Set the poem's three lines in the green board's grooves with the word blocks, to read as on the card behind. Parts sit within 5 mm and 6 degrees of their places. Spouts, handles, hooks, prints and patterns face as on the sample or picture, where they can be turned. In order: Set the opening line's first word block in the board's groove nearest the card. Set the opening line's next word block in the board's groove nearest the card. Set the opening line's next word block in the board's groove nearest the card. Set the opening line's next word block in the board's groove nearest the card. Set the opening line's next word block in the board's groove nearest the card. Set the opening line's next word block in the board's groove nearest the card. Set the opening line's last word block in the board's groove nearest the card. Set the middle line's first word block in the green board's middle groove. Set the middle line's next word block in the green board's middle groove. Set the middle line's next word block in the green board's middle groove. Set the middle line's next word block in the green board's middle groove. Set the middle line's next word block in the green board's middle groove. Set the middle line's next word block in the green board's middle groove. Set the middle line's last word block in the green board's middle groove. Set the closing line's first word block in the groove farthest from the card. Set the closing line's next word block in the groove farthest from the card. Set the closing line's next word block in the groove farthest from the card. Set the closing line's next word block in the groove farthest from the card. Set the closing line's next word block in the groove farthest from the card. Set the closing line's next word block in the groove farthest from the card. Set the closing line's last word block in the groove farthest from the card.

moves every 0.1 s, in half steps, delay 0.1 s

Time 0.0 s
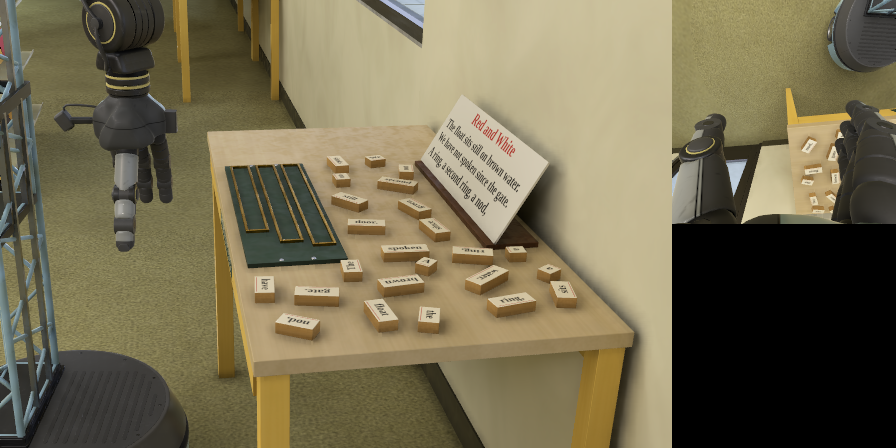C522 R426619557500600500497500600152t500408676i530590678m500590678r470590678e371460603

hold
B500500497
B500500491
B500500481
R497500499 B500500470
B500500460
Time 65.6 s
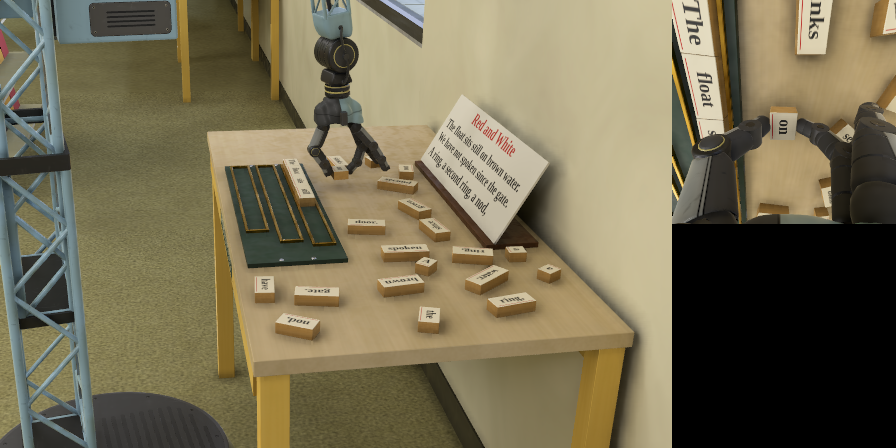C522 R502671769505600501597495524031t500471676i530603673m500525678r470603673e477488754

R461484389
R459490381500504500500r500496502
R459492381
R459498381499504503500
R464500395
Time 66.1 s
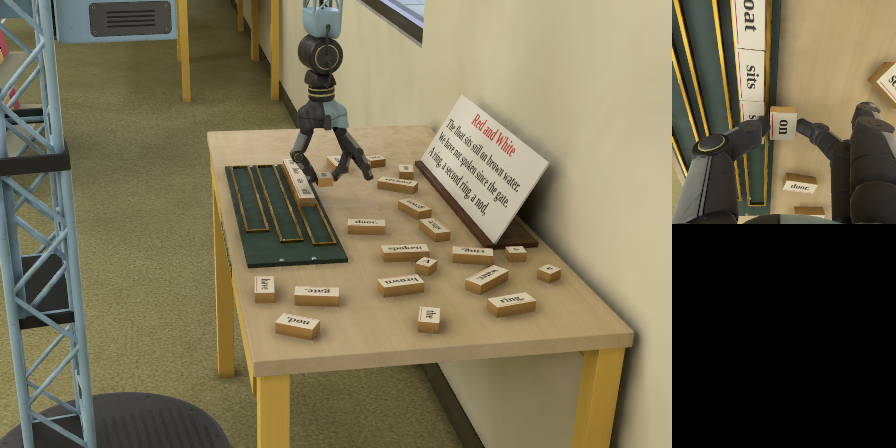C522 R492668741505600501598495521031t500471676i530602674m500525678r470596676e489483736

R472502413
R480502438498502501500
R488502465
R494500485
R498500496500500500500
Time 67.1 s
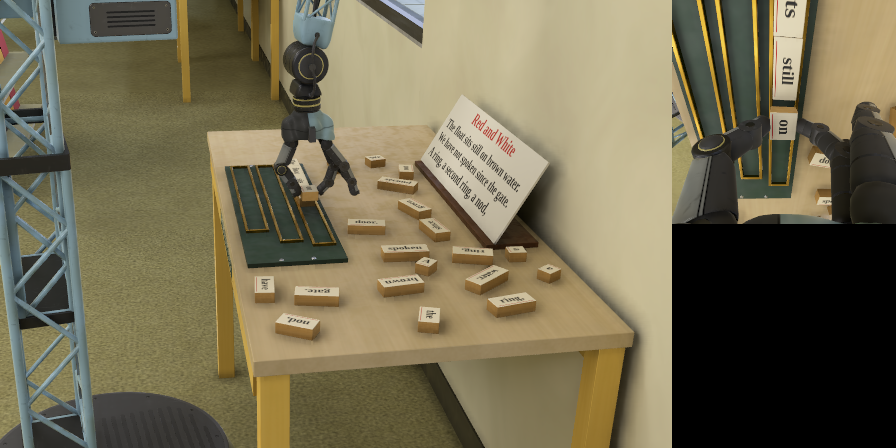C522 R486669724504600501598496519031t500471676i530602674m500525678r470595676e495484726

R503520501
R500522504503500501500
R498520508
R497518506
R500516504
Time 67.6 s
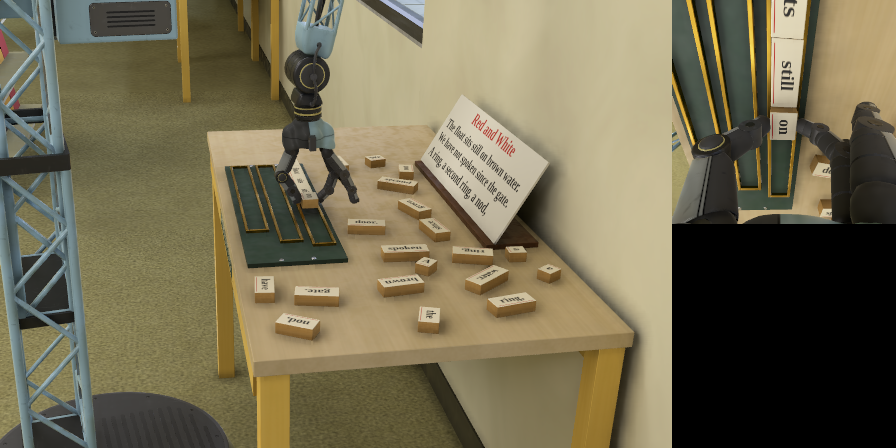C522 R486674725503600502598497518031t500471676i530602674m500525678r470595676e498490725

R501514502
R500510500
R499508498
hold
hold
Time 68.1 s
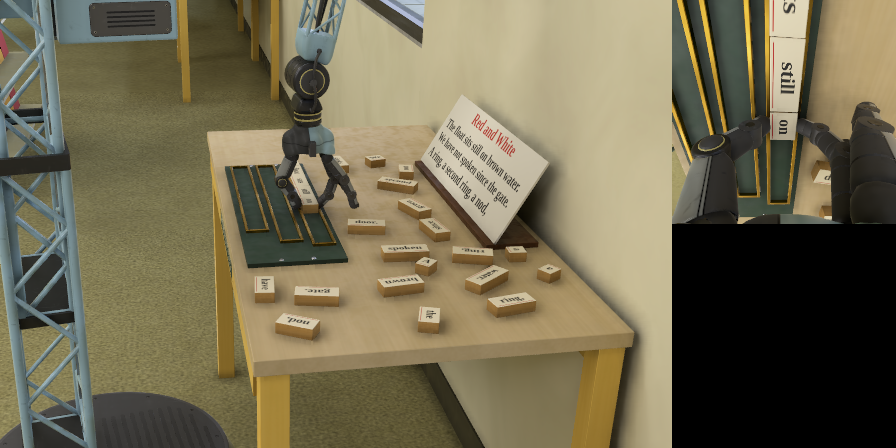C522 R486676725503600503598496518031t500471676i530602674m500525678r470595676e499493725

R500500500
hold
Rt500507498i500505497m500490497r500499500
Rt500502499i500502499m500497499r500499500
Rt500499500i500501500m500501500r500501500
Rr500501500
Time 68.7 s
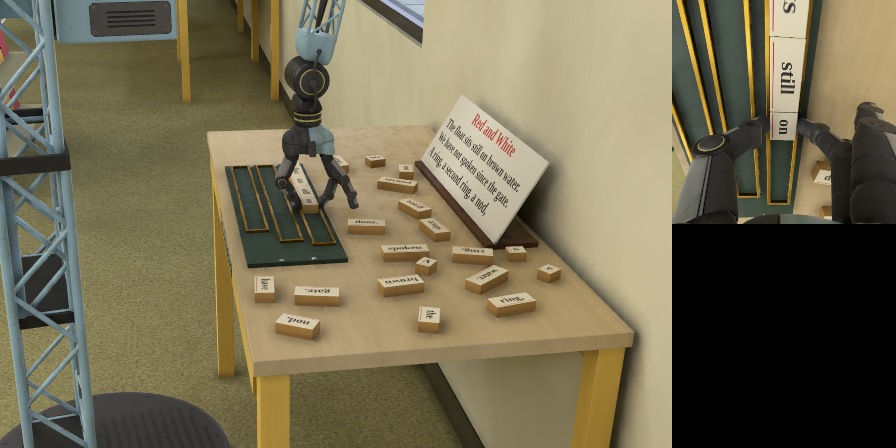C522 R486676725503600503598496518033t500470676i530603673m500526678r470595676e499493725

Rt500499500i500499500
Rt500499500i500498501m500501500
Rt500497500i500502499m500503500r500505497
Ri500501500m500504500
Ri500502499m500502500
R500494500t500500501i500510493m500501500r500512493
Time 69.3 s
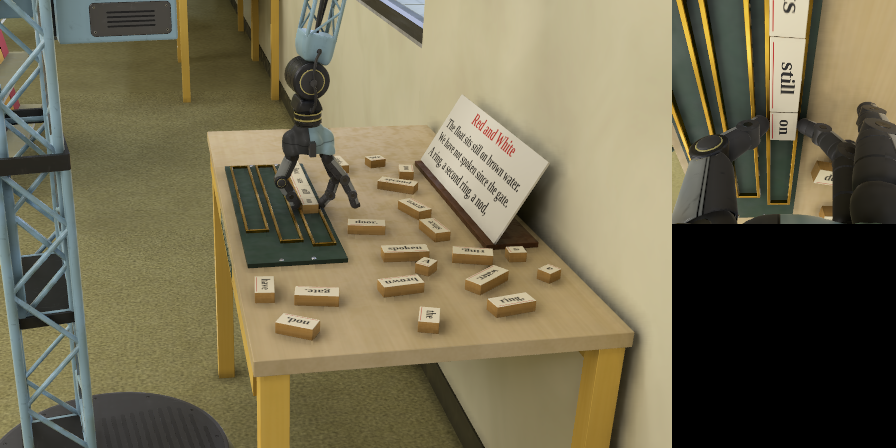C522 R486676725503600503598496518040t500467676i530604673m500530678r470600674e499493725

R500486500t500501500i500513491r500517489
R499476498i500511492r500518488
R502470495500502500500i500514489r500512491
R510466481500508500500i500510491r500508494
R519468460500518500500i500508493r500505496
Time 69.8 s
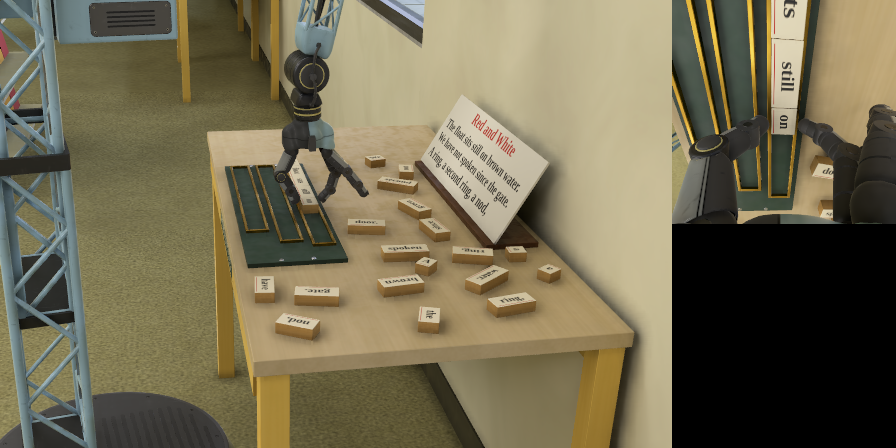C522 R486671725503600503598496517039t500467676i530618663m500530678r470620661e498486723

R534476427498530501500i500505496r500504497
R548482404498542501500
R556488384500550500500
R560492375500556500500
R562494367500558500500
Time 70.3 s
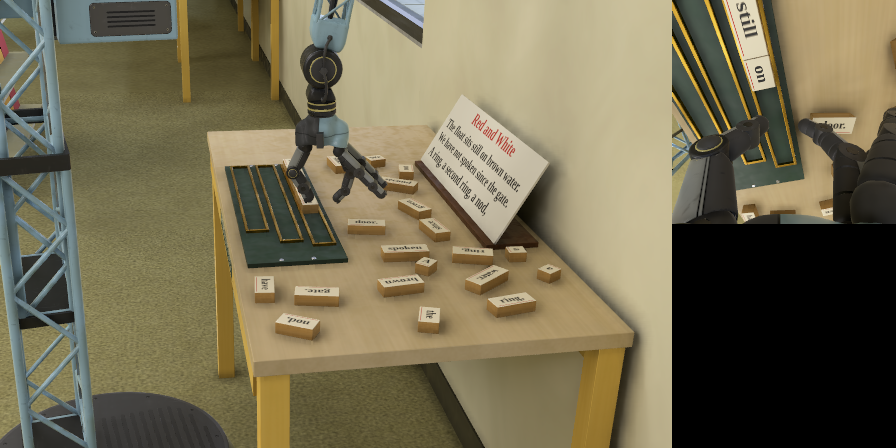C522 R497666702504600501599496484039t500467676i530625657m500530678r470625657e504482696

R566496365499558498500
R565498363497560499500
R565500363498560501500
R565506363498560501500
R565512363500558500500
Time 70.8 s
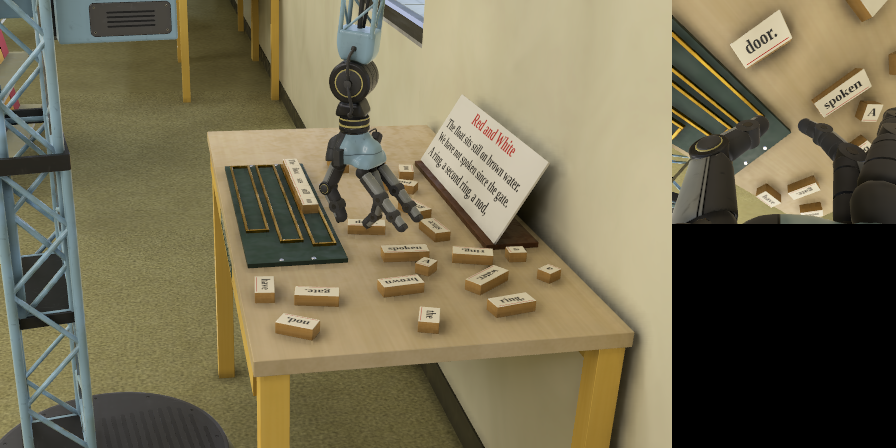C522 R513666668503600498577496436039t500467676i530625657m500530678r470625657e506481666

R564518366499558498500
R562518369497556499500
R552516390497548499500
R543512416497538499500
R527508445499524498500
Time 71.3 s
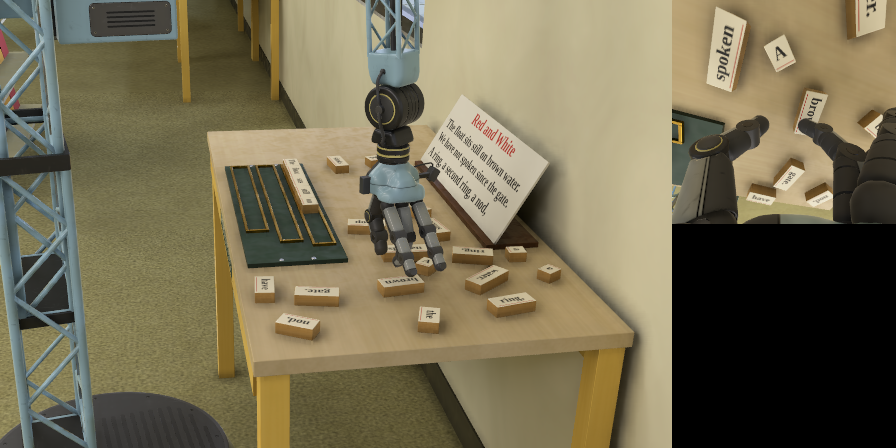C522 R527669638501600496542496409039t500467676i530625657m500530678r470625657e507487652

R513504473500512500500
R503500489
hold
hold
hold
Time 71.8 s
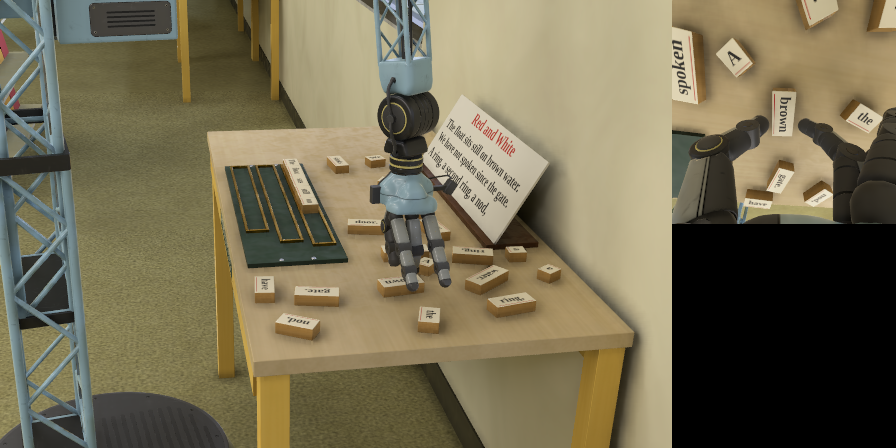C522 R531671630501600496530496405039t500467676i530625657m500530678r470625657e507489650

hold
R502500504
hold
hold
hold
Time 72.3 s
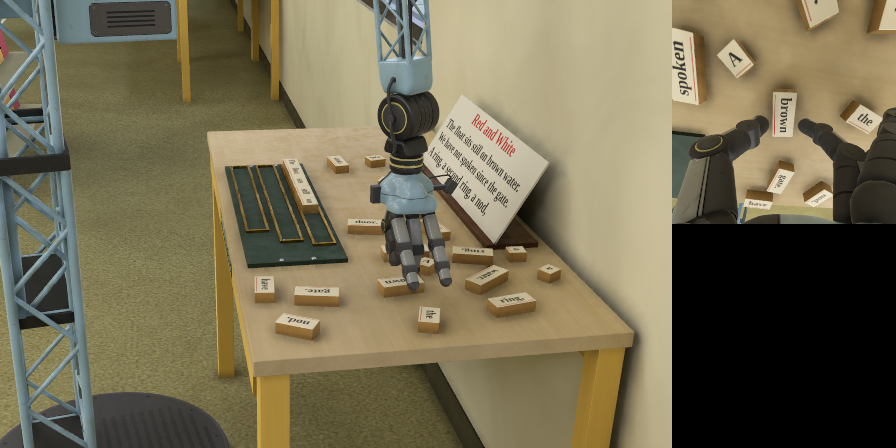C522 R531671630501600496531496405039t500467676i530625657m500530678r470625657e507489650

R500510500t500497500m500503500
R500520500499500498500t500496500m500504500
R501530497
R501532497
R499530498
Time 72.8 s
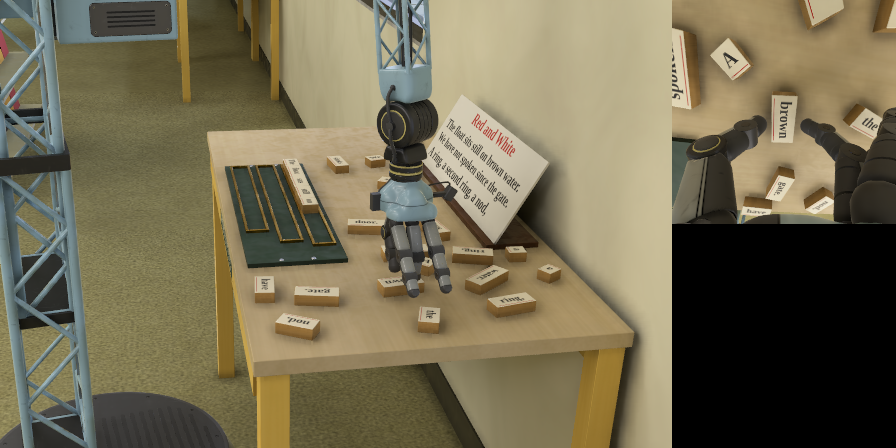C522 R531675630501600496531495405046t500464676i530625657m500533678r470625657e508492649

R498520501
R499510498
hold
hold
hold
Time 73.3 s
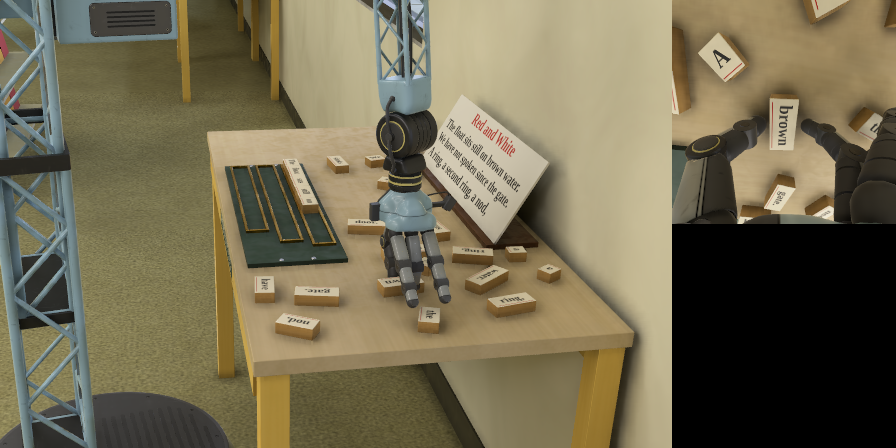C522 R531679630501600496531495405047t500464676i530625657m500534678r470625657e509497648

Rt500502500m500498500
Rt500505500m500495500
Rm500495500
Rt500505500m500495500
Rt500505500m500495500
Rt500505500m500495500
Rt500505500m500495500
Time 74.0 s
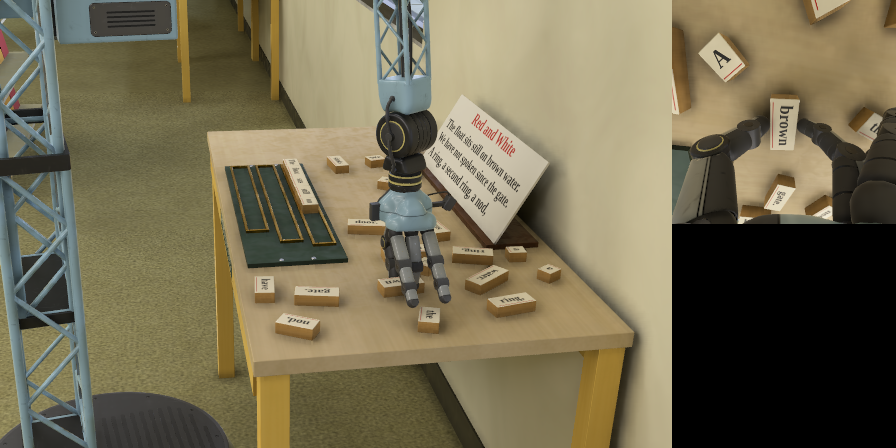C522 R531679630502600496531495405035t500469676i530625657m500527678r470625657e509497648

Rt500502499i500499501m500495498
Rt500505498i500496503m500490497r500496503
Rt500508497i500492507m500486495r500492507
Ri500493506m500487496r500493506
R500492500t500509498i500492506m500487496r500492506
